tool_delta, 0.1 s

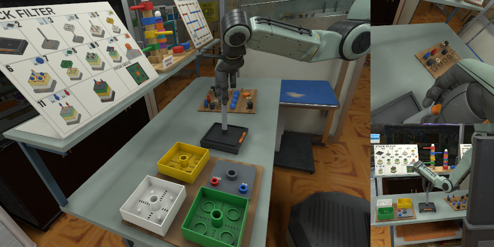R 104 308 674, -1 100 -9, 3 9 100, 13, tips 20 39 149, 31 70 150, 8 71 149, -14 51 67. Base. Camera 494, -6 50 86, 99 12 0

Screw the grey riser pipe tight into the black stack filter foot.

R499500500500498476501t501501500i500501500m500501500r500500500 B500500500
